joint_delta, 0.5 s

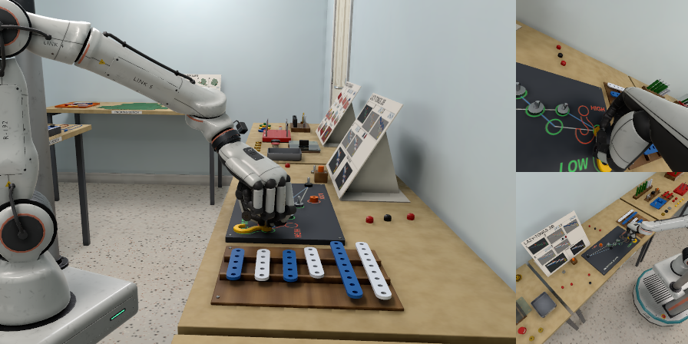R joints -53 -7 124 -63 60 72, 439 301 13, 5 -1 -100, 99 -16 5, 0, tips 24 53 154, 26 78 156, 9 62 101, -14 57 90, -30 56 81. Torso joints 300. Base. Camera 817 -594 372, -40 89 -24, 91 41 1

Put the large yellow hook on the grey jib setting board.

R505504497501496498500t500503499i500497499m500501494r500501496l501501496 B500500500
